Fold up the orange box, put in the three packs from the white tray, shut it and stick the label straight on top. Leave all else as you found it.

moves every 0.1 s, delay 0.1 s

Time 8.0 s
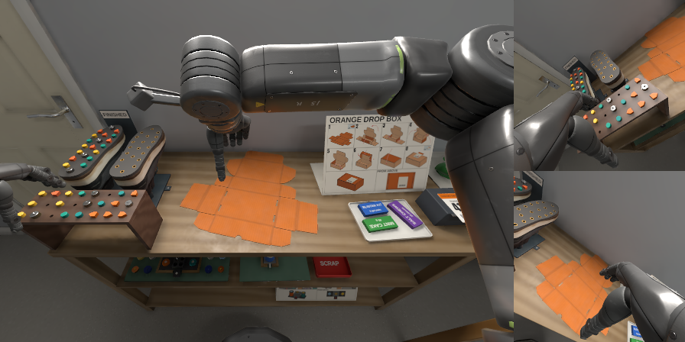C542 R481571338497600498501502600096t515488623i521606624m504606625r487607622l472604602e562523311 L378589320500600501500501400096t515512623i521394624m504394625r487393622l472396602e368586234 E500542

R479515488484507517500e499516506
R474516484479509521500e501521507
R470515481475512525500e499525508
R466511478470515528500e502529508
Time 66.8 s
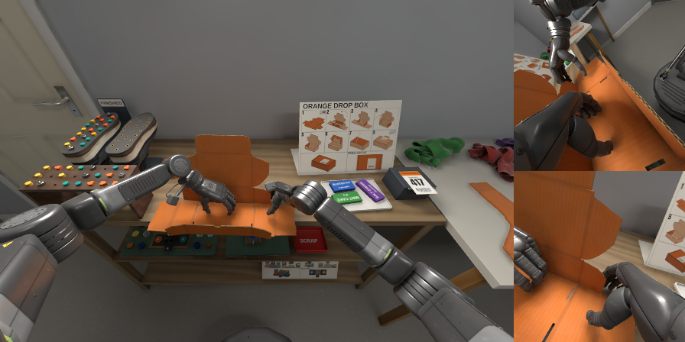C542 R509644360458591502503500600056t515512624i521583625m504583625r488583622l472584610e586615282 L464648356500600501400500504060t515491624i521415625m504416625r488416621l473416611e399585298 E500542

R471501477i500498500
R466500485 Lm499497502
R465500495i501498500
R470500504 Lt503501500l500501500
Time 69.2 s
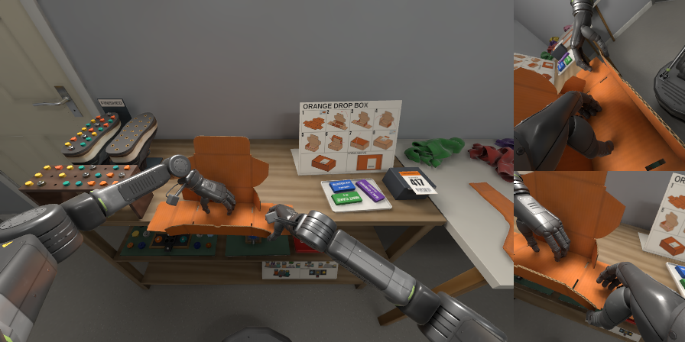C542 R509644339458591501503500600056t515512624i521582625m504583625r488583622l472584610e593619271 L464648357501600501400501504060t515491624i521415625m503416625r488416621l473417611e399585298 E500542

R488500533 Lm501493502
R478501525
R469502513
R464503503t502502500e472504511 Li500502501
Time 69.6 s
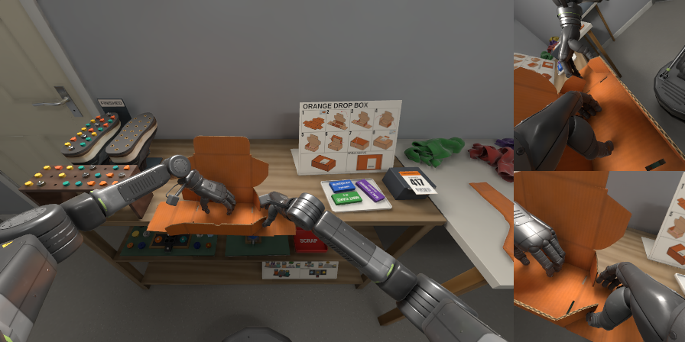C542 R504644351458591501503500600057t514510624i521582625m504583625r488583622l472584610e585618279 L464648357500600501400500504060t516491624i521416625m504416625r488416621l473417611e399585297 E500542

R465502498
R468501498t502499501 Lt498499501
R475500500t503499501
R481500501
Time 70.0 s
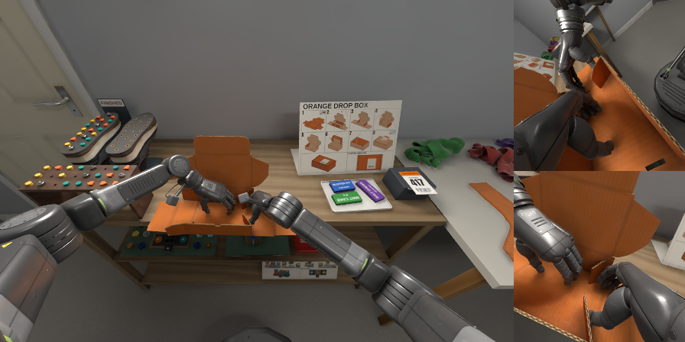C542 R491645352458591501503500600055t514513624i521582625m504583625r488583622l472584610e574619282 L464648357501600501400501504060t516491624i521416625m504416625r488416621l473416611e399585297 E500542

R490500501 Lm500493502
R496500500t502499500
Rt501498500i499500501
hold
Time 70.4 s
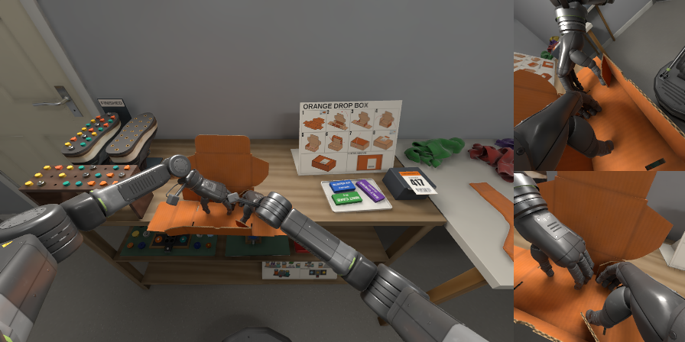C542 R486645352458591501503500600055t516512625i521582625m504583625r488583622l472584610e570620283 L464648357500600501400500503060t516490625i521416625m504415625r488416621l473416611e399585298 E500542

hold
Lt497501499i501502500
Rt500498500
Ri501501499
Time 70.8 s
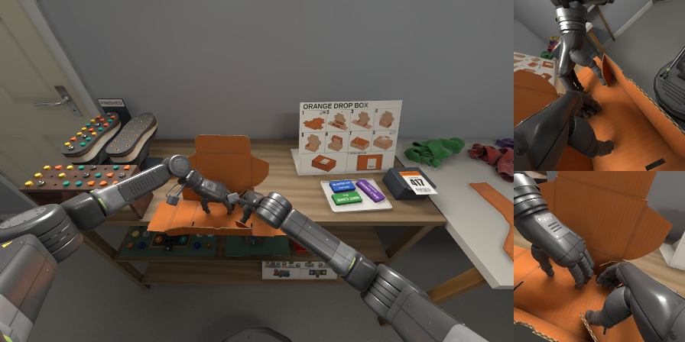C542 R486645352458591501503500600055t516512625i520582626m504583625r488583622l472584610e570620283 L464648357500600501400500504060t515491624i521416625m504416625r488416621l473416611e399585298 E500542

Rt499498499 L500500501500500500500
Lm499493502
Lt500500501
Rt499499500 Lt502500500i500499500m499499500
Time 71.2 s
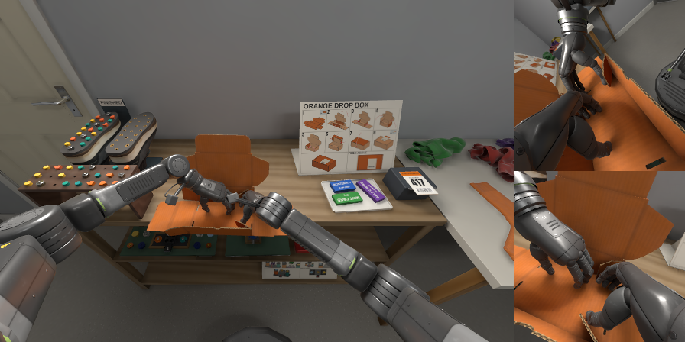C542 R486645352458591501503500600057t515511624i521582625m504583625r488583622l472584610e570620282 L464648356502600501400502503062t513491624i522417625m504411627r488416621l473416611e399585296 E500542

Lm499500500
Rt499500500 L501499499500500500500t501500500
Ri500501500 Lm500501500
Lm500502500
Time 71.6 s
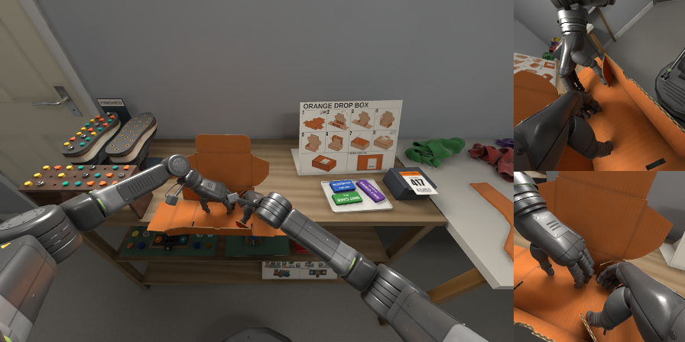C542 R486645352458591501503500600056t515511624i521582625m504583625r488583622l472584610e570620283 L464648356502600501400502503062t515491624i522416625m503412626r488416621l473416611e399585296 E500542

Lm500503499
Rt500500501 Lm500503499
R505499499 Lt500505500i499494500m500497499r500494500l499493498
R514499499 Lt500511500i499488500m500490500r500488500l500490497
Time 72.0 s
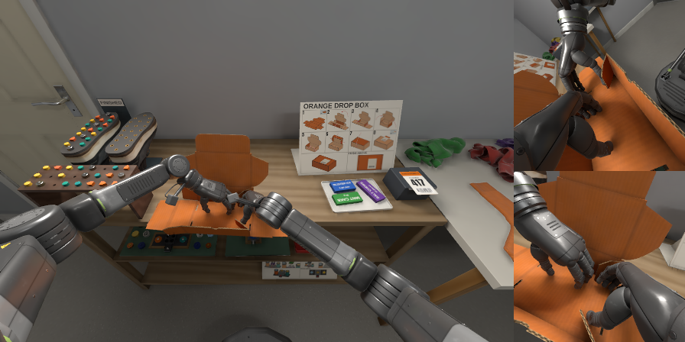C542 R486645351458591501503500600056t514512624i521582625m504583625r488583622l472584610e570620282 L464648356502600501400502503061t515491624i521416625m504415625r488415621l473416611e399585296 E500542

R523499499t501499500 Lt500515500i500484500m500485500r500484500l500487495
R529499498 Lt501516499i500487500m500484500r500487500l499487494
R531499498 Ll499491496
R532500498 Li500496499r500494500l499493497
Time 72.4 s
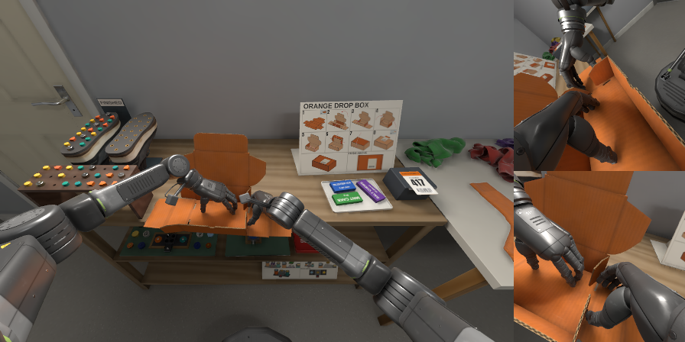C542 R495645351458591501503500600057t515511625i521583625m504583625r488583622l472584610e576619280 L464648356502600501400502503096t515510624i521397625m504397626r488398622l473402606e399585296 E500542

R531496499500497498500 L500497498499497503500i500497499l499494497
R528491499501491494500t500501500i500499500 L500493497498490506500
R527485500502486490500 L500483496499483506500
R528481499502482486500e528472515 L500471497499477505500
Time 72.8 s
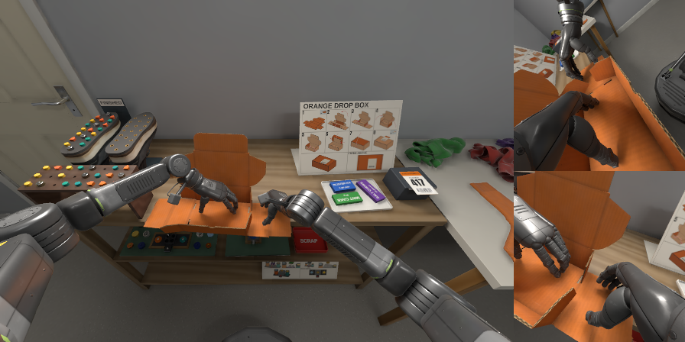C542 R507643351462593499495499600056t515511625i521582625m504583625r488583622l472584610e586617278 L464646356497600499400497495096t515512623i521395624m504394625r488393622l472396602e398584296 E500542

R529480498503479486500 L499464497499474505500
R527482497504478487500 L500464496499473505500
R522487495505477491500 L501472490499473504500
R514492494506476495500 L501482484499473502500
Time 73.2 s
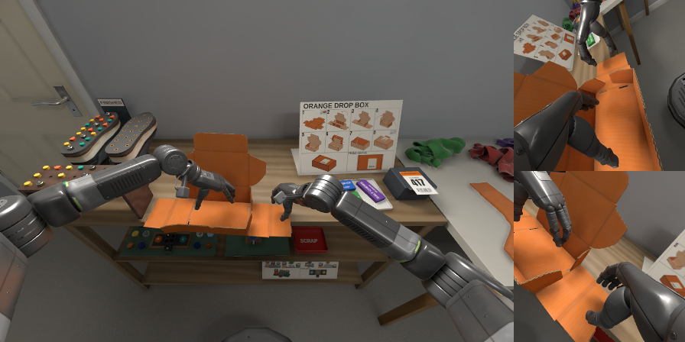C542 R518636350481598496468498595056t515511625i521582625m504583625r488583622l472584610e597606283 L464633354491600496408490462096t515512623i521395624m504394625r488393622l472395602e392576294 E500542

R509495493507475498500 L500490478498472501500
R507497492508474499500 L499493476498472501500e489494491
R507498492508474500500 L500493475498473501500e492495493
R507498492508475500500 L500493475498473501500e493495494
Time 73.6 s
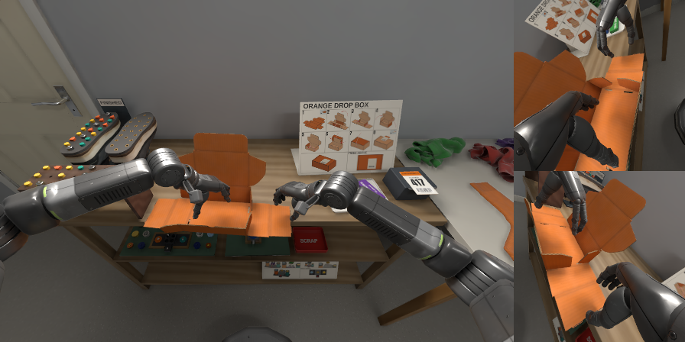C542 R522635348485599500437491577056t515511625i521582625m504583625r488583622l472584610e605600282 L463629346491599491429487431096t515512623i521395624m504394625r488393622l472395602e386573291 E500542

R506498492508475500500 L500494475498472502500e496499496
R506498492508474500500 L499494476498472502500
R508502485508477500500 L500501479498475501500
R512507471509483502500 L500515485498480501500
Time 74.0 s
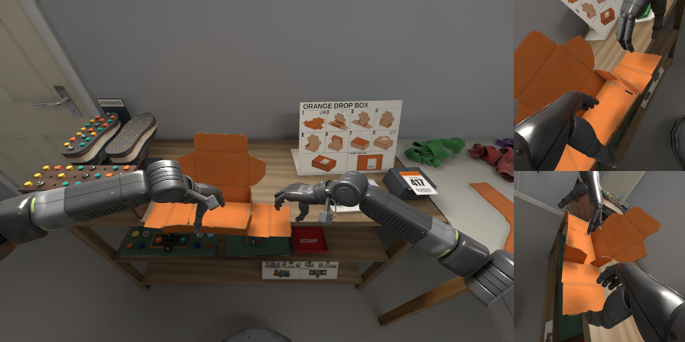C542 R524635345484599505415484550056t515511625i521582625m504583625r488583622l472584610e610596280 L463627337493599486459484410096t515512623i521395624m504394625r488393622l472395602e384572289 E500542

R514514457509490504500 L500528492499487501500
R516518450508497506500 L500534500
R515521447507501507500 L500532506500498500500
R515522446507503507500 L500526508
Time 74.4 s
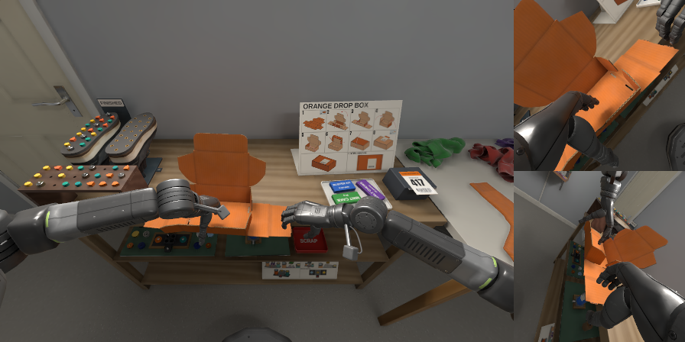C542 R530640330477596514411473538056t515511625i521582625m504583625r488583622l472584610e619594267 L463638335495599484473483405096t515512623i521395624m504394625r488393622l472395602e385578289 E500542

R513526452507503506500 L500519506
R509535463505502505500 L500515503
R505543476503501503500 L500513501
R502547488 L499511500
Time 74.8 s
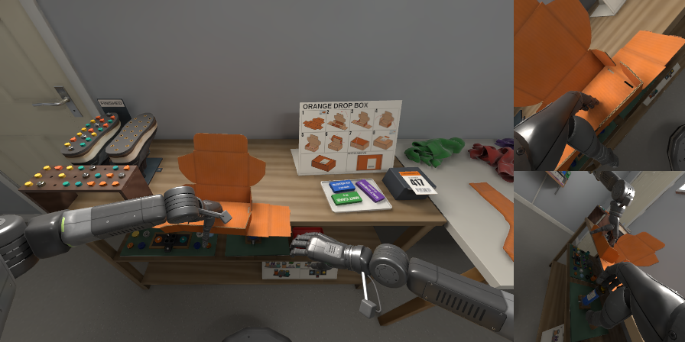C542 R534652313470593523415463538056t515511625i521582625m504583625r488583622l472584610e627590250 L463646337495599484473483405096t515512623i521395624m503395625r488393622l472395602e387582289 E500542

R501543497e492512509 L496512500499505500500m501498500e498499499
R500536502e491513508 L491512500498515501500m501496501
R500525503500500500500e492513501 L487511500497523501500m501495501
R499513501 L485511501496527501500m501494501
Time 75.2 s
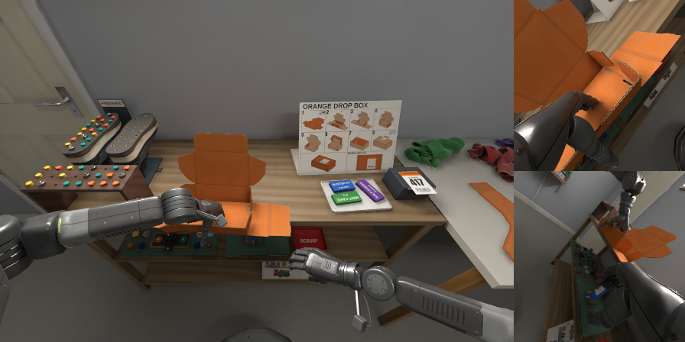C542 R534668312470592524416463538056t515511625i521582625m504583625r488583622l472584610e624595252 L462647339494599488462487408096t515512623i521395624m504398624r488393622l472395602e386581289 E500542

L485511502495527501500m501493501
L486511502495525502500m501493502
L489511502495521502500m500493502
L492511501495516502500
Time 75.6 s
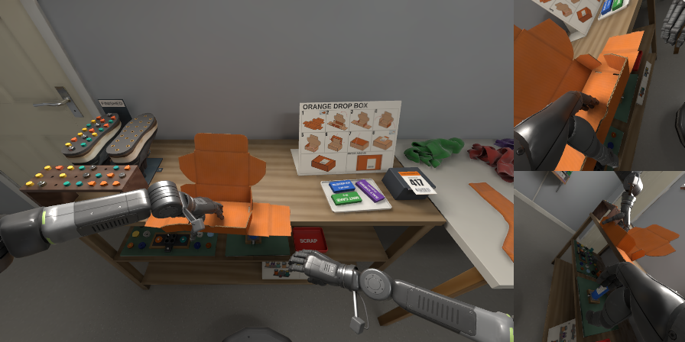C542 R534670312470592524416462538056t515511625i521582625m504583625r488583622l472584610e623597251 L458647341490599492434487426096t516512623i521395624m504395625r488393622l472395602e382577287 E500542

L494511500495511503500
Lt499501500m501494501
L497511498m501494501
hold
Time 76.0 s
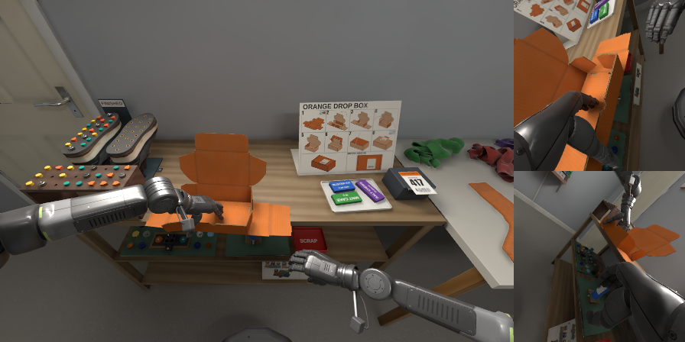C542 R534670312470592524416462538056t515511625i521582625m504583625r488583622l472584610e623597251 L456646342489599493425488435096t515513623i521395624m504394625r488393622l472395602e382575286 E500542

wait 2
Lt499499500
R500500502
L498512497t501500500m500495500
R500501502 Lt501500500
hold
